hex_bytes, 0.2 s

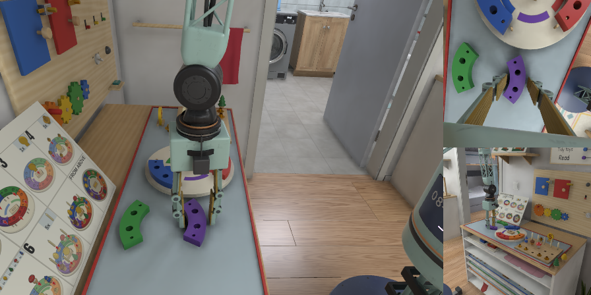R -29 518 519, 0 100 0, 98 0 18, 62. Base. Camera 557, 3 52 85, 100 -6 0

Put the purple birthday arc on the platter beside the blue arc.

8047FE807800800800C65800800800
